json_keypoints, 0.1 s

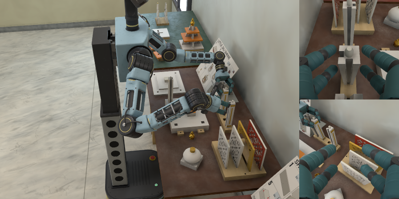R 411 -384 367, 67 48 -57, 58 -82 0, 38, tips 19 -27 131, 19 27 131, -19 27 131, -19 -27 131. L 565 -25 158, 0 -84 -54, -100 0 0, 37, tips 19 26 131, 19 -27 131, -19 -27 131, -19 26 131. Base. Camera 24 -1365 1198, 6 79 -62, 99 -10 -3
{"right": {"points": [330.4, -440.7, 435.8, 394.3, -360.2, 367.5, 427.5, -407.2, 367.4], "thumb": [18.7, -26.8, 131.3], "index": [18.6, 26.9, 130.8], "middle": [-18.6, 26.8, 130.8], "ring": [-18.6, -27.2, 131.4]}, "left": {"points": [565.6, 75.9, 223.1, 536.8, -24.8, 158.2, 593.5, -24.9, 157.9], "thumb": [18.6, 26.2, 131.2], "index": [18.6, -26.7, 131.1], "middle": [-18.6, -26.7, 131.1], "ring": [-18.6, 26.2, 131.3]}, "base": [0.0, 0.0, 0.000]}

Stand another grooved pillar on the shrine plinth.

{"right": {"points": [330.5, -440.9, 435.7, 394.4, -360.4, 367.4, 427.6, -407.4, 367.3], "index": [18.6, 27.1, 130.8], "middle": [-18.6, 26.1, 130.7], "ring": [-18.6, -26.8, 131.0]}, "left": {"points": [565.5, 75.9, 223.2, 541.3, -24.8, 158.1, 589.0, -24.8, 157.9], "thumb": [18.6, 21.2, 131.2], "index": [18.6, -21.7, 131.1], "middle": [-18.6, -21.7, 131.1], "ring": [-18.6, 21.2, 131.2]}, "base": [0.0, 0.0, -0.001]}
